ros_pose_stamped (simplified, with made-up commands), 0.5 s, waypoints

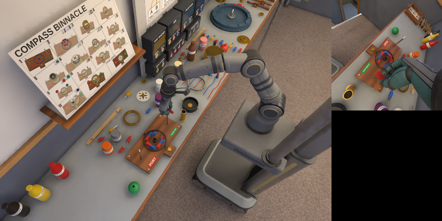R 455 245 173, -7 -39 -92, 12 91 -40, 7, tips 13 31 104, 19 50 105, 5 50 105. Base. Camera 165 735 1069, 28 -45 -85, -83 -55 1
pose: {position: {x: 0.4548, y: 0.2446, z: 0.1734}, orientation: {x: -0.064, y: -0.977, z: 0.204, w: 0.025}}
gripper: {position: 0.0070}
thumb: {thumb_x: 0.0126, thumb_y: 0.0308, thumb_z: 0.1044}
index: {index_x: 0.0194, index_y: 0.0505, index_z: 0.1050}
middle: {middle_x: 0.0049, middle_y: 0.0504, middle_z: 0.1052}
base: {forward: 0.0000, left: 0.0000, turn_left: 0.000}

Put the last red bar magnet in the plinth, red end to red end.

pose: {position: {x: 0.4648, y: 0.3291, z: 0.0834}, orientation: {x: -0.006, y: -0.979, z: 0.198, w: -0.041}}
gripper: {position: 0.0000}
thumb: {thumb_x: 0.0148, thumb_y: 0.0472, thumb_z: 0.0981}
index: {index_x: 0.0183, index_y: 0.0425, index_z: 0.1021}
middle: {middle_x: 0.0046, middle_y: 0.0426, middle_z: 0.1018}
base: {forward: -0.0007, left: -0.0007, turn_left: 0.000}
